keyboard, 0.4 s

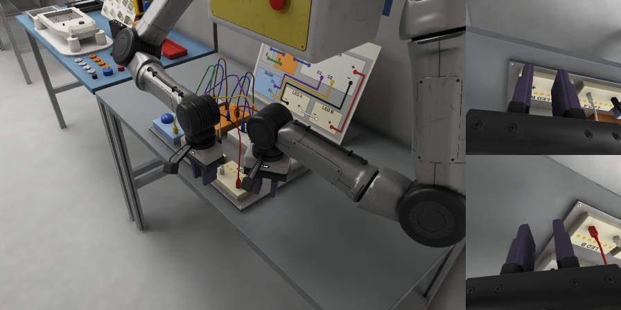R 69 581 617, 0 100 2, -96 0 29, 26. L -77 586 668, 2 100 2, -68 0 74, 26. Base. Camera 714, -1 62 79, 100 1 0

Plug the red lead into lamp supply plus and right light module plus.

R> a47 r10 s64 k9 e19 j5 L> a20 r13 w4 k7 e11 j9
